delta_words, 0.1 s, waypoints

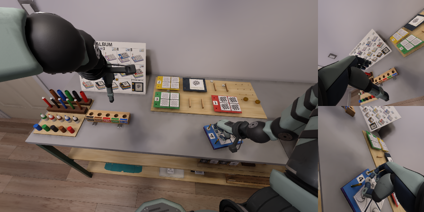R 271 584 308, 1 100 1, -44 0 90, 6, tips 14 25 90, 15 50 91, 5 36 55, -9 32 49. L -148 305 324, 0 100 0, 21 0 -98, 81, tips 13 10 103, 18 -89 104, 3 -89 105, -11 -90 102. Base. Camera 1457, 0 77 63, 100 0 0

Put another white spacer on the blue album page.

R right 5 near 12 ccw 1 close 3t501501499i501499499m500500501r500500500 L left 1 tipaway 0 B500500500
